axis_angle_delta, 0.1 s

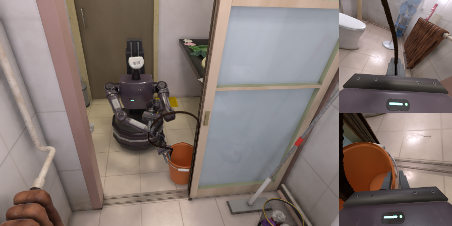R 600 235 242, 65 29 -70, 27 -95 -14, 20. L 749 83 695, 95 -12 -30, -2 -96 29, 4. Camera 1818 22 1556, -82 13 -56, 13 99 4

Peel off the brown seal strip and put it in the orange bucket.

right position: 0.0 0.0 0.0; rotation: 0.16 -0.23 -0.96 0.3; gripper: 1.5
left position: -1.7 2.3 1.2; rotation: 0.56 -0.23 0.80 2.5; gripper: 0.0
